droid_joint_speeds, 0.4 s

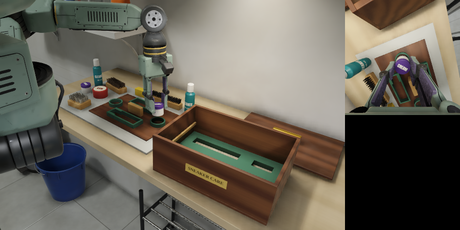R joints -71 110 81 117 64 86 66, 630 47 81, -4 -9 -100, -93 38 0, 34. Torso joints 599. Base. Camera 72 -437 462, 69 53 -49, 62 -79 3

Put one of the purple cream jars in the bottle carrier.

[0.01, -0.02, 0.04, 0.02, 0.04, -0.03, -0.02, 1.00, 0.000, 0.000, 0.000, 0.000]
